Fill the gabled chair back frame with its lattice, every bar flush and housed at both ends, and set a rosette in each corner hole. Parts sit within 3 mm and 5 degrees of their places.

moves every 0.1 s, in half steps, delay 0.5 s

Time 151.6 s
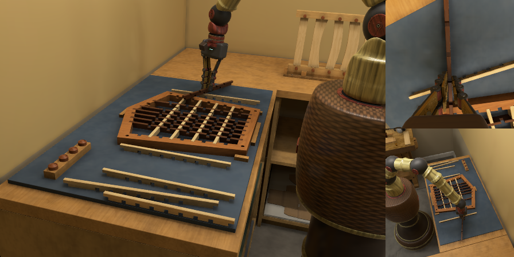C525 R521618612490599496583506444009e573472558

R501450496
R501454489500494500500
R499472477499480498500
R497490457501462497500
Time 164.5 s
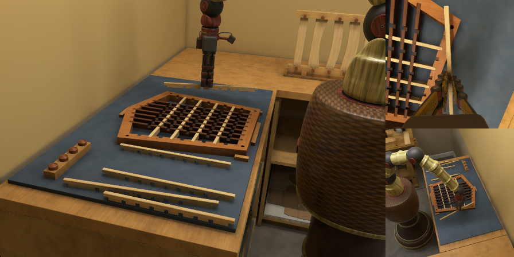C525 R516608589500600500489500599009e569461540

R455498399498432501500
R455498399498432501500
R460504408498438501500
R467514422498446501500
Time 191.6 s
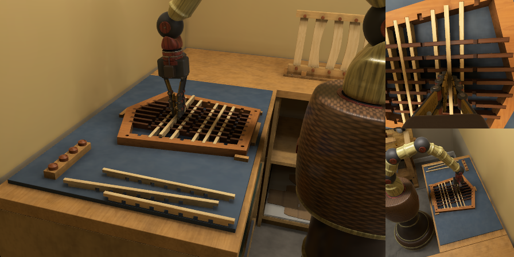C525 R493617540513599497405513527009e549468518

R501504497
R500504500
R499504503499500504500
R499504503501500508500
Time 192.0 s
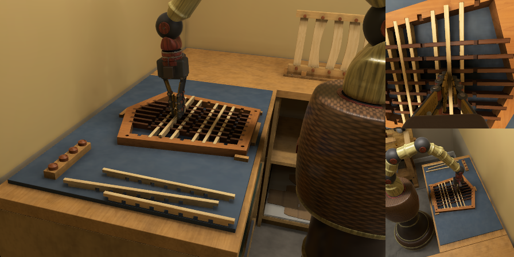C525 R493617539512599498404512527009e549468518

R501504502502500514500
R503502501503500516500
R504502501504500518500
hold
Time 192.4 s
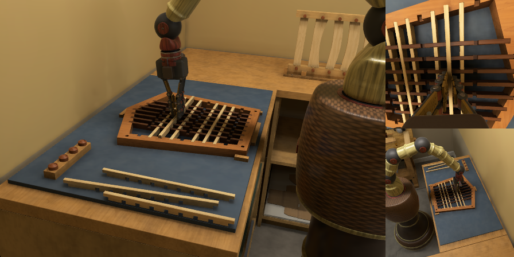C525 R493617539513599497405513527009e549468518

hold
hold
R503498501
R503496501501500502500
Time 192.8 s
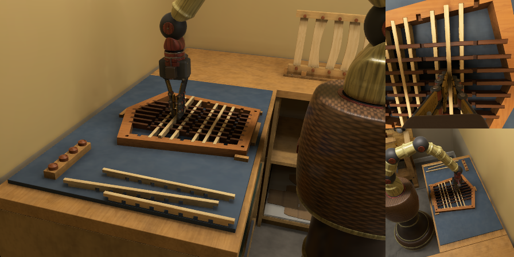C525 R493617539504600499404504527009e552465517

R503494501
R503492501
hold
hold
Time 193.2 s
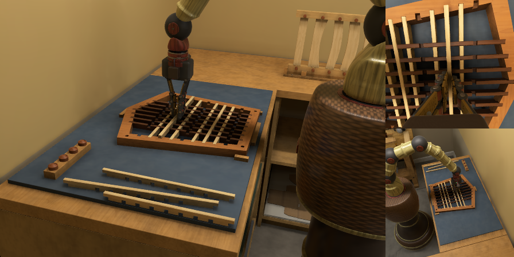C525 R493617539502600500404502527009e553465517

hold
hold
R502498499497500490500
R502500499496500482500
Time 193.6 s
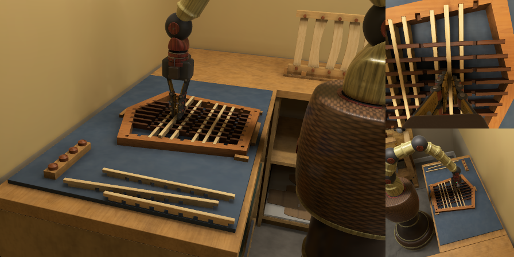C525 R493617539501600500404501527009e553464517

R501502502496500482500
R503504501496500489500
R504502499
R505502496
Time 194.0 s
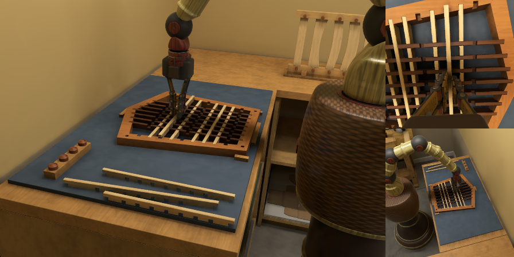C525 R493617539503600500404503527009e553465517

R505502494500500500500
R503502495
hold
R500500500501500502500
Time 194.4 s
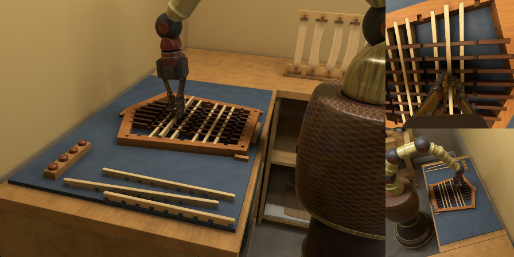C525 R493617539512599497405512527009e549468518

R500500500501500504500
R500500500502500506500
R501500502503500510500
R501498502504500511500
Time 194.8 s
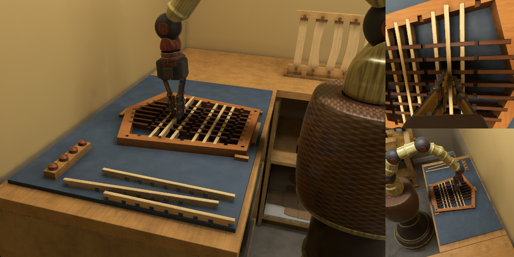C525 R493618539513599497405513527009e549468518

R503498501506500513500
R504496499504500513500
R504496499503500510500
hold
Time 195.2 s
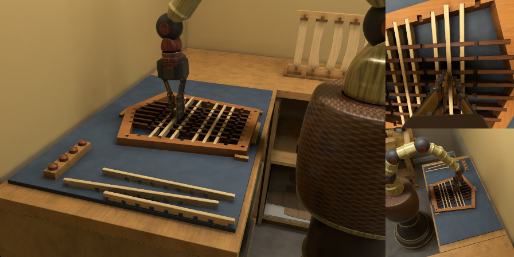C525 R493618539509600497404510527009e550468518

hold
R503498501500500500510
hold
hold
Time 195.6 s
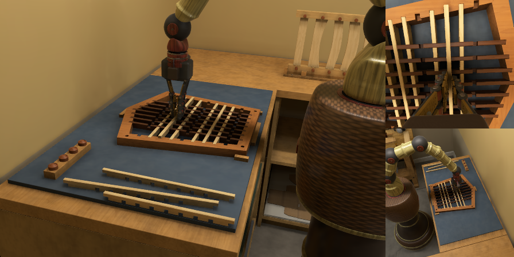C525 R493618539501600500404501527009e553465517

hold
hold
hold
R504498501
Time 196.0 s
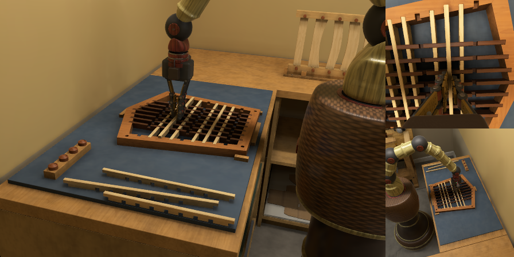C525 R493618539501600500404501527010e553465517

R504490501
R506482500
R514482498
R525494494
R523508495
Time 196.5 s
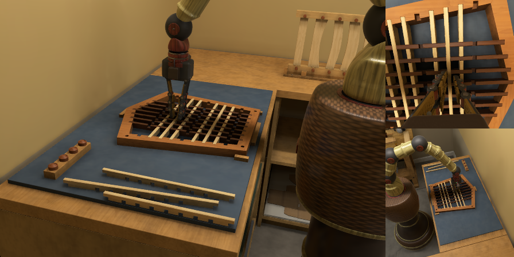C525 R493618539501600500404501527019e553465517

R510512499
R501510502
R500502500
R502488499500498500500
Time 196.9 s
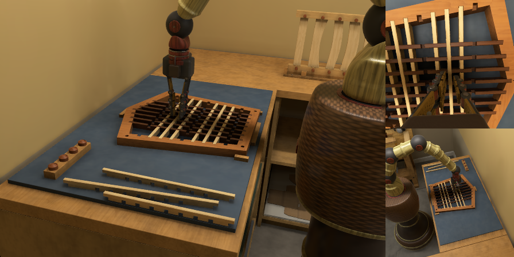C525 R495615538501600500404501527019e555462516

R504474492500496500500
R503458470500484500500
R502452439500472500500
R501466403500454500500
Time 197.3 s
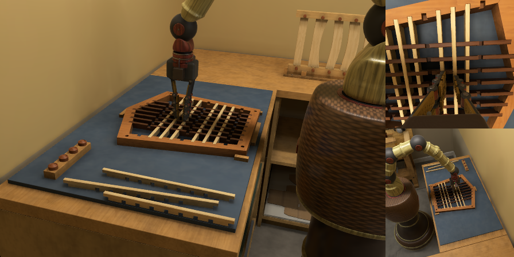C525 R496618538501600500404501527019e554463516

R499482379500442500500
R501496365500436500500
R501498363498434501500
R503498365498434501500
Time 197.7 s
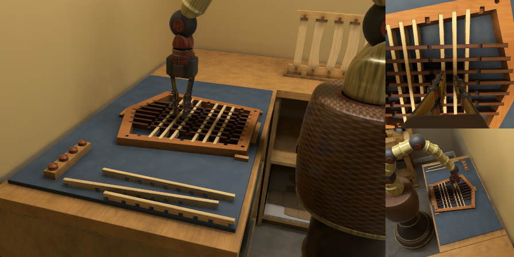C525 R496612534501600500402501520019e558459512

R501496365497434499500
R501496365497434499500
R501498363497434499500
R501500363496434499500
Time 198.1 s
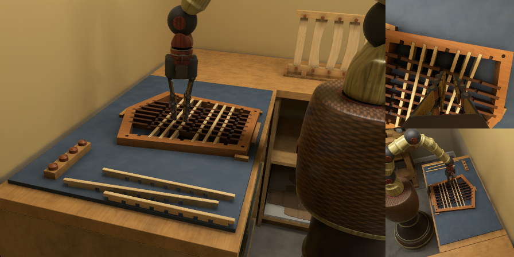C525 R496609510501600502402501481019e558456498

R501500363496434499500
R501500370496436501500
R502502380498442501500
R503502409498456501500
